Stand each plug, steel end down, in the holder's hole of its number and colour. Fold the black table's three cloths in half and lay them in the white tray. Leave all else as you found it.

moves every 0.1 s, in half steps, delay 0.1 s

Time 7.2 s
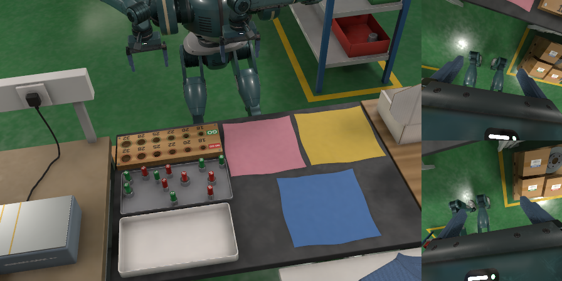C546 R429728573500600499401500486110e380673630 L510725574499600500401499486110e576684609

hold
R500496500 L500496500
R500484500e500484500 L500484500e500484500
R500470500e500468500 L500470500e500468500
R500458500e500458500 L500458500e500460500
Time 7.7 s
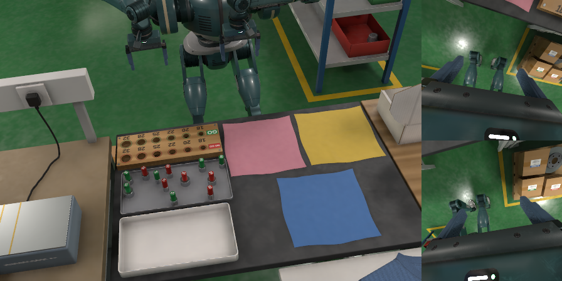C546 R429725572500600499401500486110e380671630 L510723574499600500401499486110e576683609

R500450500e501456501 L500450500e499456501
R500450500e501456501 L500450500e499456501
R500458500e500460500 L500458500e500458500
R500458500e500460500 L500460500e500460500
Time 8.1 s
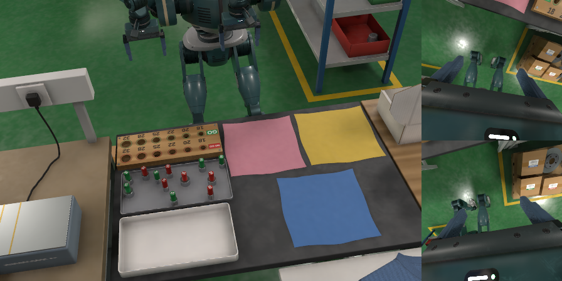C546 R429715573500600499401500486110e380662630 L510712574499600500401499486110e575673610

R500460500e500460500 L500460500e500460500
R500462500e500460500 L500462500e500460500
R500462500e500460500 L500462500e500460500
R500462500e500460500 L500462500e500460500
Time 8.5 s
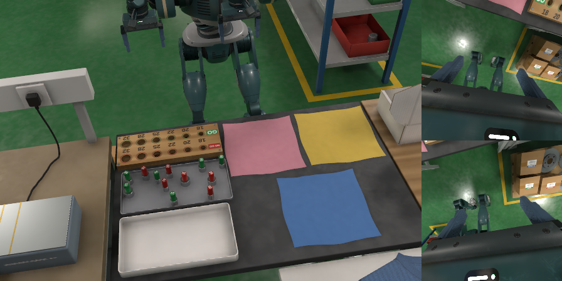C546 R429706572500600499401500486110e380653630 L510703574499600500401499486110e575664610

R500462500e500460500 L500460500e500460500
R500468500e499462499 L500466500e501464499
R500480500e497472497 L500480500e503472497
hold
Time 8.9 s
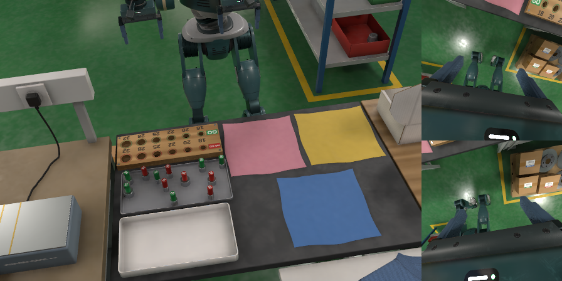C546 R429698573500600499401500486110e380644630 L510696574499600500401499486110e576656610

hold
hold
hold
hold
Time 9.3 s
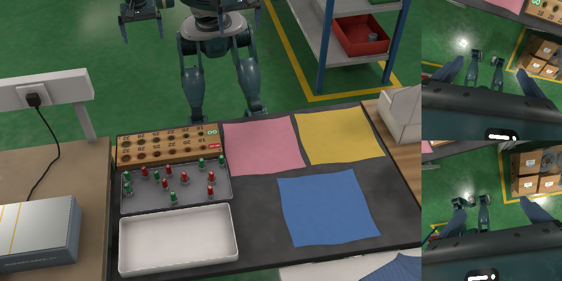C546 R429698572500600499401500486110e380643630 L510696574499600500401499486110e576654609

B501501500
B507503500
B517506500
B527510500
B536514500
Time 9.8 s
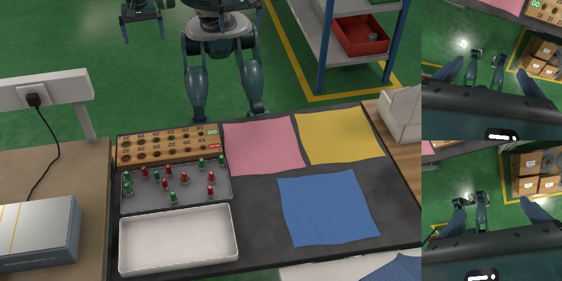C546 R431698570500600499401500486110e382643627 L512695572500600499401499486110e578654606

B544518499
B550520499
B555522499
B559523500
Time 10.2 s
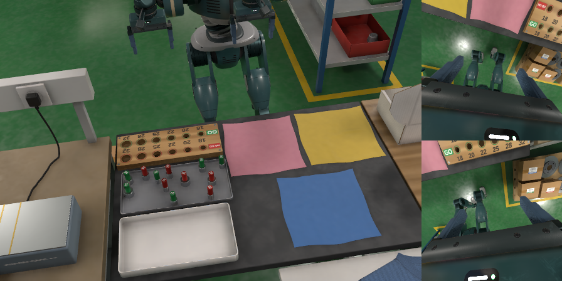C546 R440698552500600499401500486110e391643610 L522695554499600500401499486110e587654589

B561524500
B562524499
B560524499
B557523499
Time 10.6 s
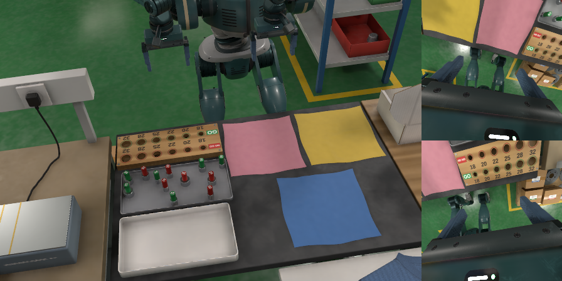C546 R455698527500600499401500486110e406643585 L536696529499600500401499486110e602654564

B552521500
B546518500
B540515500
B532512499
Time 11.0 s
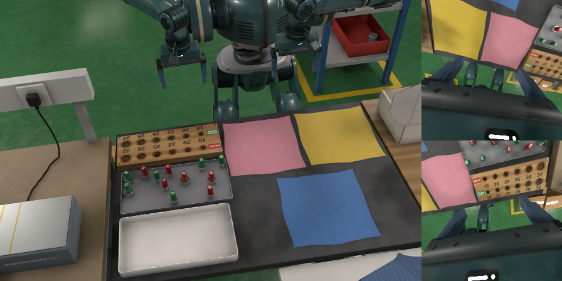C546 R467698505500600499401500486110e418643563 L549696507499600500401499486110e614654542

B523509499
B512505500
hold
hold
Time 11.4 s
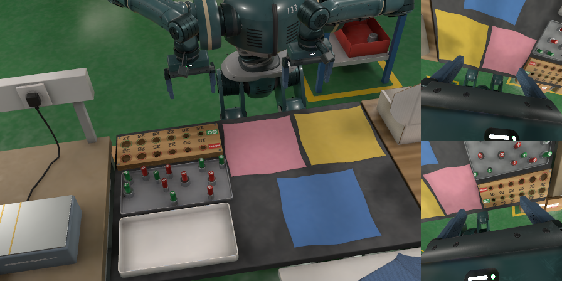C546 R473698495500600499401500486110e424643553 L554696496499600500401499486110e620654531

hold
hold
hold
hold
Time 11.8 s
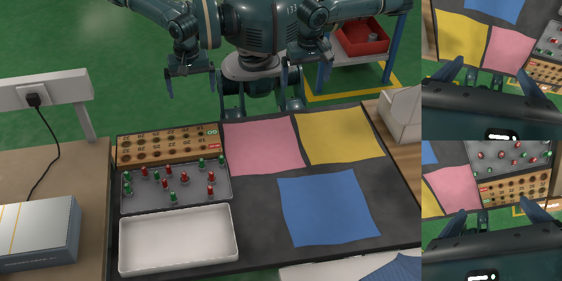C546 R472698496500600499401500486110e424643553 L554695497499600500401499486110e619654532

hold
hold
R494500500500502500500
R487500499499506499500
R480500498497508497500
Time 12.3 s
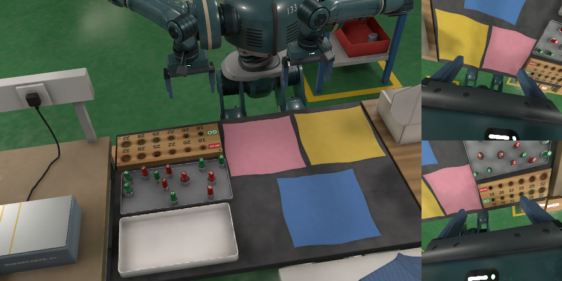C546 R472698496501600499401500487110e423643553 L554695497499600500401499486110e619654532

R473500500498510496500e485508519
R467502500498512496500e482508525
R463504501497514494500e480514528
R459506503497516492500e474522531
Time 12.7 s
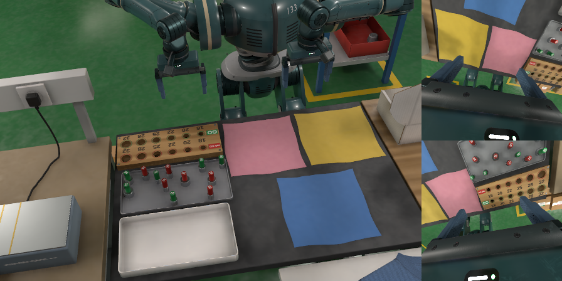C546 R465698495504600497400504496110e420645557 L554695497499600500401499486110e619654532

R456510503497518492500e471528531
R455514502498520490500e471532531
R456520503498520487500e471538531
R459524506498520487500e469544531
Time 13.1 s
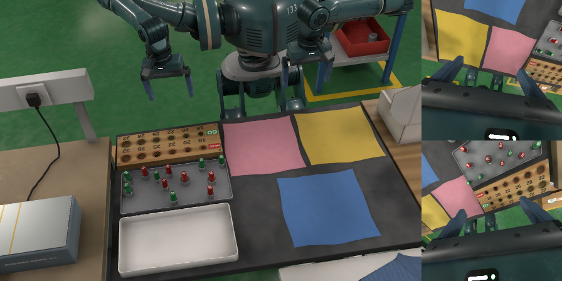C546 R456701496511599494401512510110e414651564 L554696497499600500401499486110e620654532

R463530507499518486500e470550527
R472536504501516484500e472556521
R482542502502514483500e475560515
R492548500504512481500e478564509
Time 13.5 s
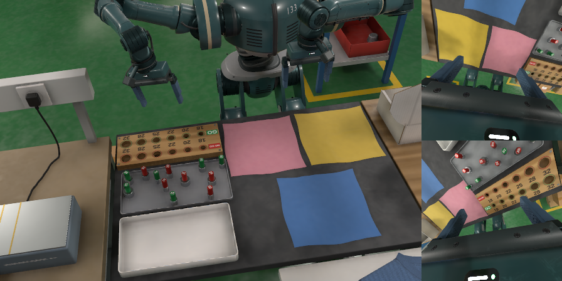C546 R448708497522597491406524523110e407663570 L554696497499600500401499486110e620654532

R504550498504510481500e480568504
R517552494504508481500e486570492
R529552492505504483500e491568481
R541550491508502483500e495562473
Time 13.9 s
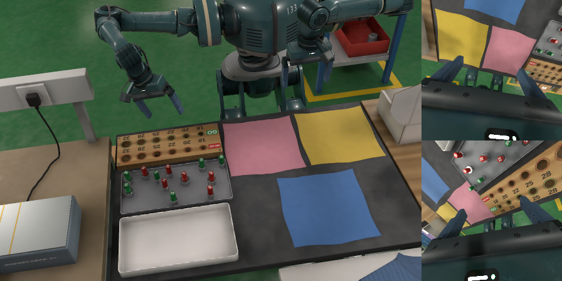C546 R450719496536593492412537530110e403677570 L554695497499600500401499486110e620654532

R549546488508502486500e500556462
R556540487510500490500e505556456
R563536488511500491500e511546450 Le500500500
R563532488511502494500e512530449
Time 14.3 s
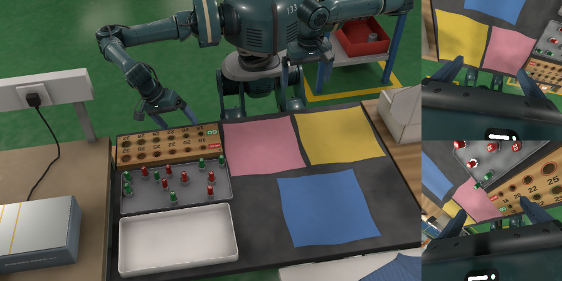C546 R461729494545589498416543533110e403691562 L554695497499600500401499486110e620654532

R569528488511504500500e518522443
R566524491511502502500e521514443
R561520491510502507500e522504444
R556516492509502508500e525492444
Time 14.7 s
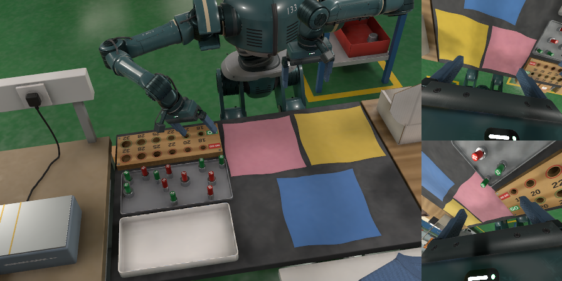C546 R476735491545589505417540538110e407696550 L554695497499600500401499486110e619654532

R549514494508502512500e525484447
R542512496505502515500e527482451
R535508494503504517500e527476454
R528508493502504518500e527468459 Le503498500
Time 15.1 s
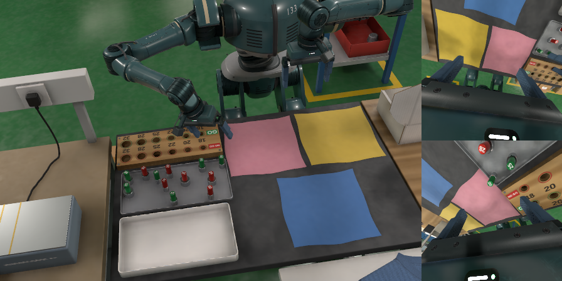C546 R486738490536593509414529542110e413694538 L554695497499600500401499486110e619654532

R521506492499504518500e528464464
R515504492498506520500e526462469
R508502491497506521500e525460474
R503500491495506520500e522464479
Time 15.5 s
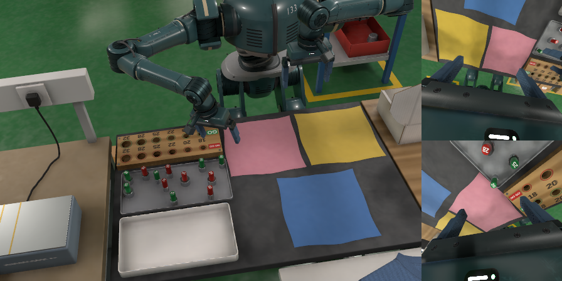C546 R491739488522597508412516546110e419686530 L554695497499600500401499486110e619654532

R497500492495506517500e521466484
R494498492495506517500e517466488
R493496490495506514500e518468489
R493496490496506513500e515472492
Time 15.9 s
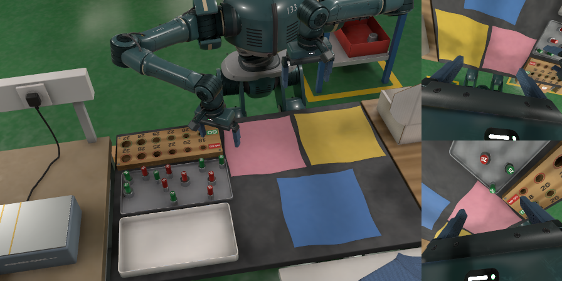C546 R490739486509600504413506549110e423678526 L554695497499600500401499486110e619654532

R491496492495506512500e513476495
R493498493495504509500e508482497
R494498497497502506500e507486498
R497498497
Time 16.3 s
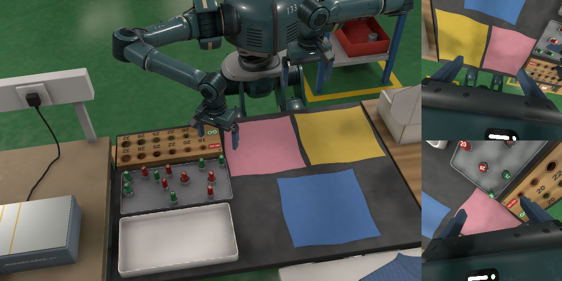C546 R488738484501600500415501552110e426673525 L554695497499600500401499486110e619654532

hold
R500500500
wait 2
R500506500500500500460
R501512501500500500460
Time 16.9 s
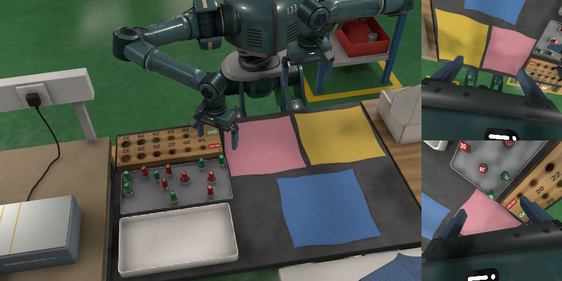C546 R488738484500600500415500552110e426672525 L554695497499600500401499486110e619654532

R503524503500500500460
R504532504500500500460
R504536504500500500460
R504538504500500500460
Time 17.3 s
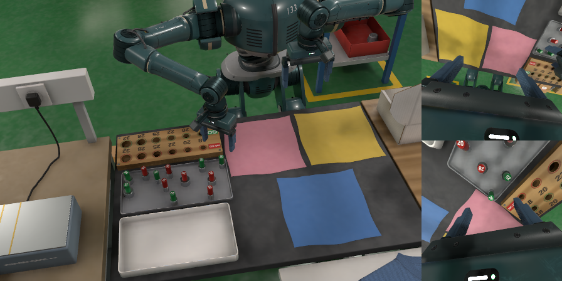C546 R488743485500600500415500553081e427673524 L554695497499600500401499486110e619654532

R504538504500500500468
R503536506
R502536504
R501534501
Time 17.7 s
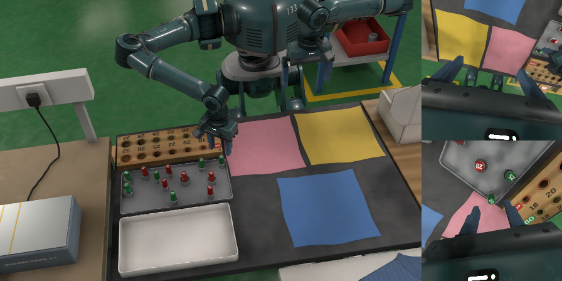C546 R489751485500600500415500553045e427677523 L554695497499600500401499486110e619654532

R500532500
R500530500
R500530500e505502494
R500528500e505504494
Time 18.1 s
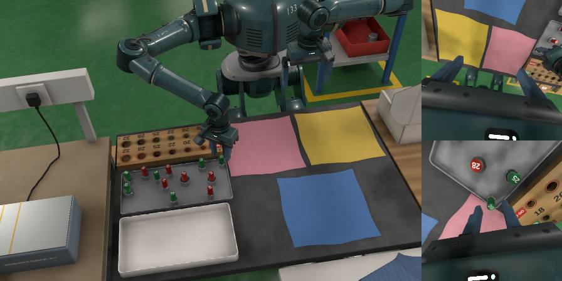C546 R489758486500600500415500553040e428680521 L554695497499600500401499486110e619654532

R501520499
R500512500
R500506500
hold
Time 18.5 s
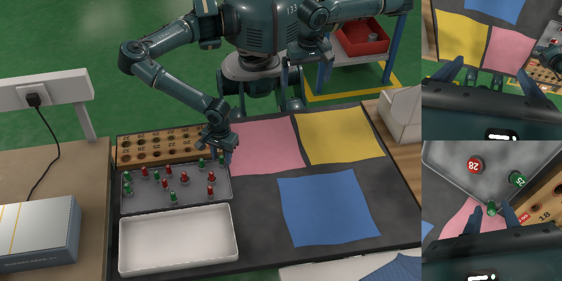C546 R490763486500600500415500552040e429681520 L554695497499600500401499486110e619654532

hold
hold
R500498500500500500495
hold
R500500500500500500495
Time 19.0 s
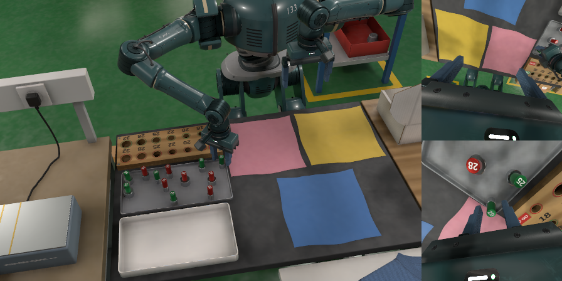C546 R490763486500600500415500553037e429681520 L554695497499600500401499486110e619654532

hold
R500500500500500500495
hold
R500500500500500500495
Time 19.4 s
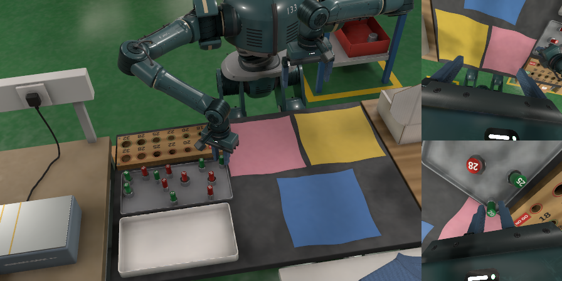C546 R490763486500600500415500553027e429681520 L554695497499600500401499486110e619654532

hold
R500500500500500500495
hold
R499500501500500500495
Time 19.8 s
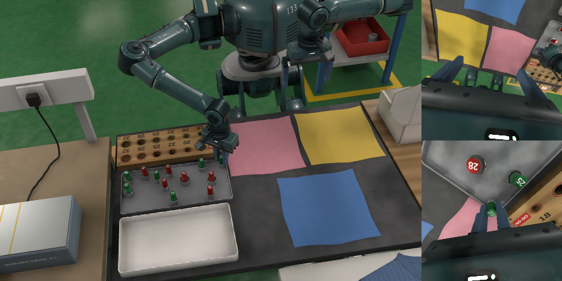C546 R490763486500600500415500553017e429681520 L554695497499600500401499486110e619654532

hold
R500500500500500500495
R500500500500500500504
R500496500
R500486500
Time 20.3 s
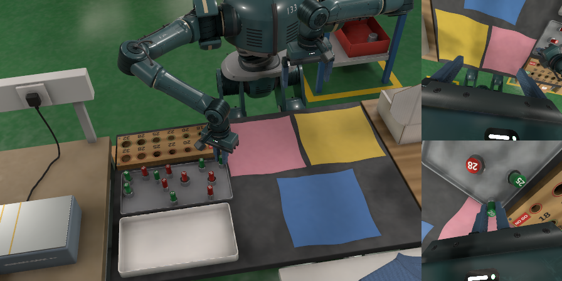C546 R489763486500600500415500553016e429681520 L554695497499600500401499486110e619654532

R501472499
R500458500
R497446500
R497442503
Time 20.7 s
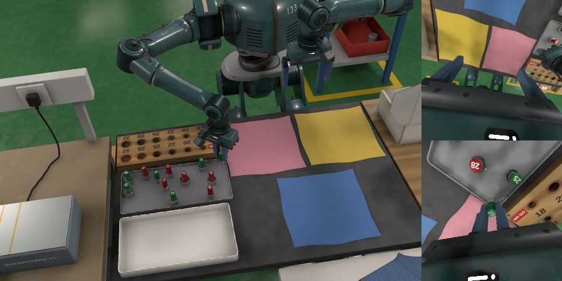C546 R489758486500600500415500553016e428679522 L554695497499600500401499486110e619654532

R489452512
R474466528
R459480544e456498547
R447492557e450506560
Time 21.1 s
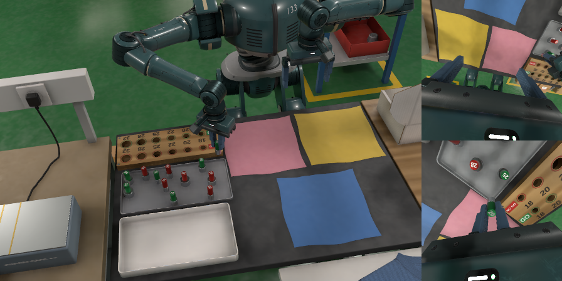C546 R487747489500600500415500552016e424676527 L554695497499600500401499486110e619654532

R443498564
R442500566
R439500566
R439500566
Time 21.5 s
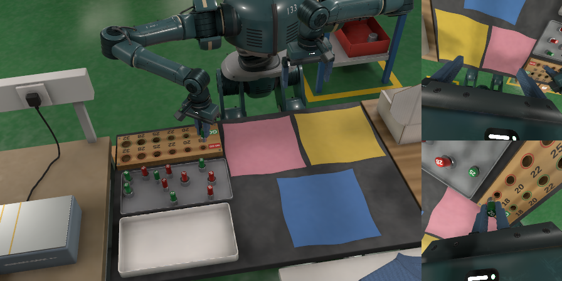C546 R474746502501600500415501552016e411680542 L554695497499600500401499486110e619654532

R441502563
R450504554
R463514540
R478526523
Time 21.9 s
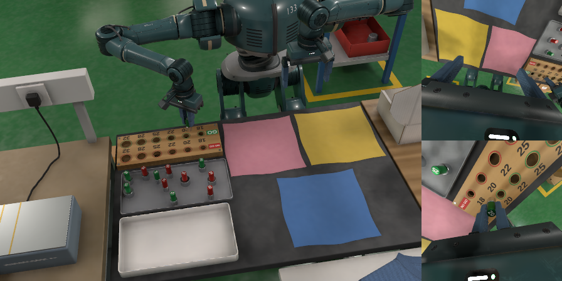C546 R462747516501600500415501552016e403691563 L554695497499600500401499486110e619654532

R489534512
R496534504
R500530500
R500522500
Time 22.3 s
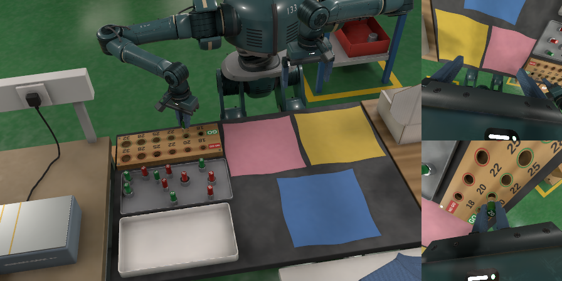C546 R459753519500600501415500552016e402694568 L554695497499600500401499486110e619654532

R500512500
hold
hold
hold
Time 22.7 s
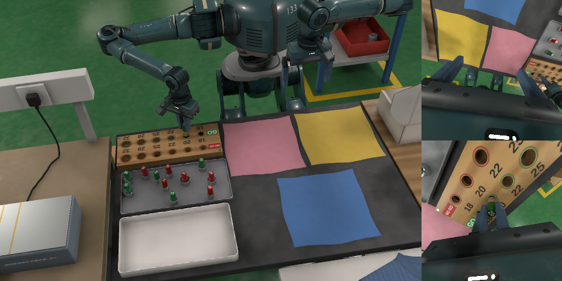C546 R459757519500600500415500552016e402694568 L554695497499600500401499486110e619654532

R501500501
R501502501
R501506501
R500508503
R499510501
R500512500
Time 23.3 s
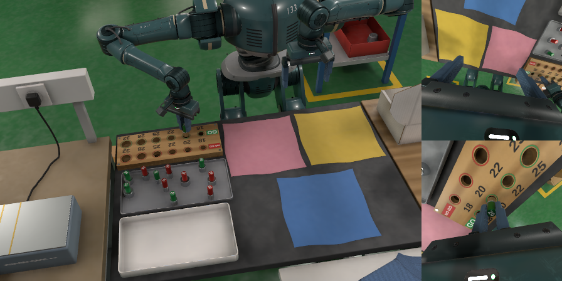C546 R459758520500600500415500552016e402694568 L554695497499600500401499486110e619654532

R500514500
R500514500
R500512500
R500510500
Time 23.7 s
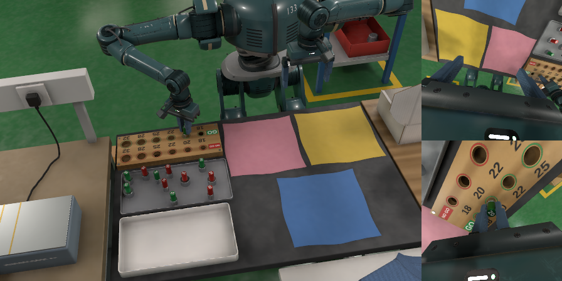C546 R459761520500600500415500552016e402694567 L554695497499600500401499486110e619654532

R500508500
hold
R500502500
hold
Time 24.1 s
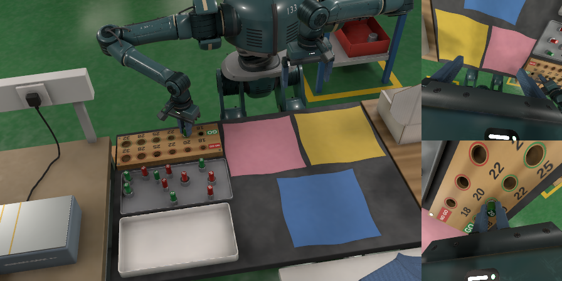C546 R459763520500600500415500552016e402694567 L554695497499600500401499486110e619654532

hold
R500502500500500500524
hold
hold
hold
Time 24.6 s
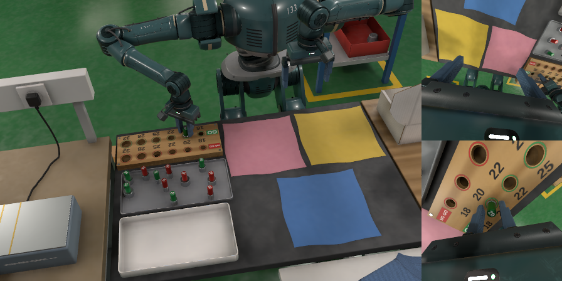C546 R459763520500600500415500552035e402694567 L554695497499600500401499486110e619654532

hold
hold
R500494500
R500486500
R500470500
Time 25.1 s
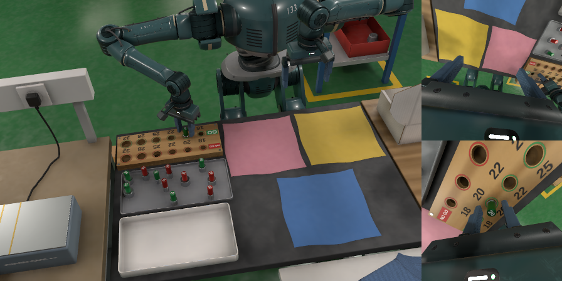C546 R459762520500600500415500552040e402694567 L554695497499600500401499486110e619654532

R501454499
R505450488
R510458474
R518472451
